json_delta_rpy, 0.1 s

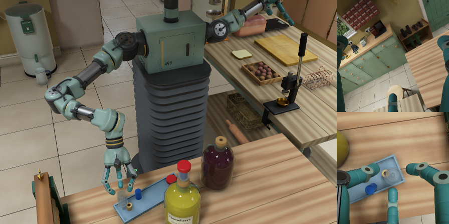R 570 -393 130, 50 -7 -86, -55 -80 -25, 48, tips 0 -32 146, 28 16 146, -27 16 146. L 346 345 588, 97 0 -23, -1 -100 -4, 142, tips 0 82 147, 71 -41 147, -71 -41 147. Base. Camera 1276 -485 1027, -73 28 -63, 35 94 0

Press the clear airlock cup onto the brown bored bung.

{"right": {"position": {"x": -0.2, "y": -0.3, "z": -9.8}, "grip": 0.36}}
